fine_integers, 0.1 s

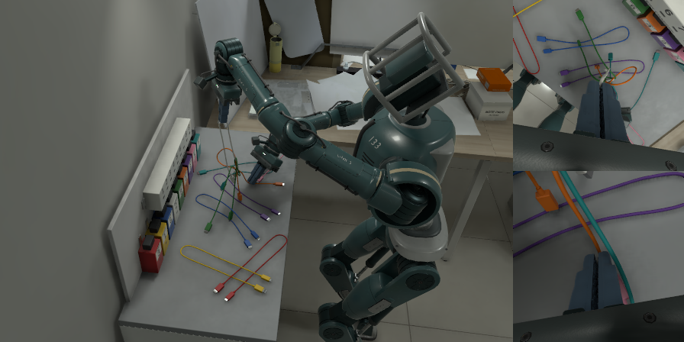R 482 -142 21, 47 47 -75, 71 -71 -1, 3. L 553 -8 374, 9 6 -99, 50 -87 0, 1. Base. Camera 313 1136 1175, 9 -75 -65, -99 -13 2
48191,-14192,2121,-24976,-10267,-9454,286,55263,-793,37398,-30003,-8015,-1638,143,0,0,0

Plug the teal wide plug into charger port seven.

48184,-14182,2122,-24982,-10270,-9453,645,55180,654,40283,-29685,-7930,-2837,0,-18,-14,-1
